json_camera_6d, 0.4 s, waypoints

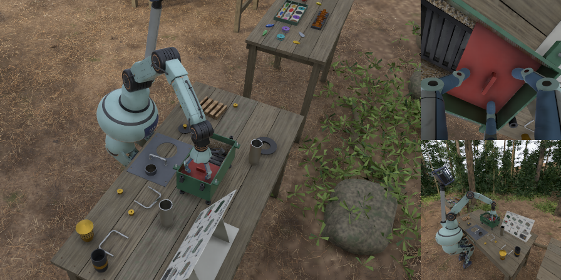R -45 133 1851, -4 68 73, -41 65 -64, 84, tips 0 -50 146, 43 25 146, -43 25 147. Base. Camera 1575, 5 -70 -71
{"arm": {"position": [-0.045, 0.133, 1.851], "rotation": [0.910, 0.328, -0.254, -0.413, 0.652, -0.636], "gripper": 0.084, "thumb": [0.000, -0.050, 0.146], "index": [0.043, 0.025, 0.146], "middle": [-0.043, 0.025, 0.147]}, "base": [0.000, 0.000, 0.000]}

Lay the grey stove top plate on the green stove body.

{"arm": {"position": [-0.037, 0.094, 1.796], "rotation": [0.910, 0.328, -0.254, -0.413, 0.652, -0.636], "gripper": 0.085, "thumb": [0.000, -0.050, 0.146], "index": [0.044, 0.026, 0.146], "middle": [-0.044, 0.025, 0.147]}, "base": [0.000, 0.000, 0.000]}
